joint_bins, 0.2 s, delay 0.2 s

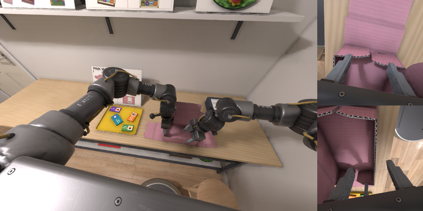R joints 80 31 -104 114 -53 -12 63, 435 -94 105, 2 38 -92, -97 -23 -11, 64. L joints 82 4 -107 87 -72 -7 84, 486 40 74, 1 0 -100, 100 2 1, 69. Torso joints 807. Base. Head 11 49. Camera 123 15 700, 65 13 -75, 19 -98 0

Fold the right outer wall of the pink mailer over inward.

137 142 116 133 130 118 74 176 128 128 128 128 128 128 128 162 128 128 128 128 128 128
